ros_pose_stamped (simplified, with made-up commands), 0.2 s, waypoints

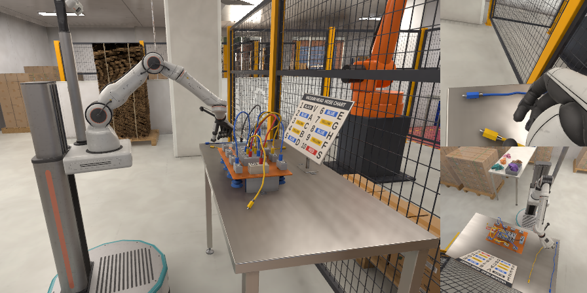R 704 161 932, -20 21 -96, 72 69 0, 17, tips 24 40 155, 24 94 156, 9 62 105, -14 57 94, -30 55 85. Base. Camera 205 -1385 1368, 31 91 -28, 95 -32 -1
pose: {position: {x: 0.7044, y: 0.1609, z: 0.9323}, orientation: {x: -0.389, y: -0.910, z: -0.057, w: 0.133}}
gripper: {position: 0.0167}
thumb: {thumb_x: 0.0238, thumb_y: 0.0397, thumb_z: 0.1548}
index: {index_x: 0.0241, index_y: 0.0938, index_z: 0.1564}
middle: {middle_x: 0.0088, middle_y: 0.0617, middle_z: 0.1051}
ring: {ring_x: -0.0142, ring_y: 0.0569, ring_z: 0.0938}
little: {little_x: -0.0303, little_y: 0.0555, little_z: 0.0845}
base: {forward: 0.0000, left: 0.0000, turn_left: 0.000}

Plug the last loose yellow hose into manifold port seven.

pose: {position: {x: 0.6999, y: 0.1665, z: 0.9209}, orientation: {x: -0.377, y: -0.915, z: -0.055, w: 0.134}}
thumb: {thumb_x: 0.0230, thumb_y: 0.0393, thumb_z: 0.1551}
index: {index_x: 0.0237, index_y: 0.0940, index_z: 0.1563}
middle: {middle_x: 0.0088, middle_y: 0.0619, middle_z: 0.1046}
ring: {ring_x: -0.0143, ring_y: 0.0569, ring_z: 0.0931}
little: {little_x: -0.0299, little_y: 0.0554, little_z: 0.0843}
base: {forward: 0.0000, left: 0.0001, turn_left: 0.000}
